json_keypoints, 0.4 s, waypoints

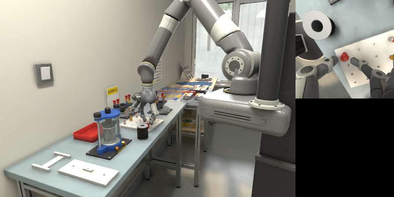R 504 67 918, 3 0 -100, 99 -12 3, 32, tips 0 -30 175, 30 122 159, 0 25 177, -30 123 158. Base. Camera -173 772 1257, 67 -71 -22, -73 -69 -3
{"arm": {"points": [500.2, 67.9, 1037.6, 478.0, 70.5, 916.9, 529.4, 64.4, 918.4], "thumb": [0.0, -30.0, 175.3], "index": [30.3, 122.2, 158.9], "middle": [0.0, 25.1, 176.9], "ring": [-30.3, 123.3, 158.1]}, "base": [0.0, 0.0, 0.000]}

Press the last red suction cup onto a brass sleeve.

{"arm": {"points": [500.2, 67.5, 1014.1, 476.0, 70.4, 893.3, 531.5, 63.6, 895.0], "thumb": [0.0, -30.5, 176.0], "index": [30.3, 123.9, 157.1], "middle": [0.0, 28.7, 178.3], "ring": [-30.3, 124.7, 157.6]}, "base": [0.1, 0.0, 0.000]}
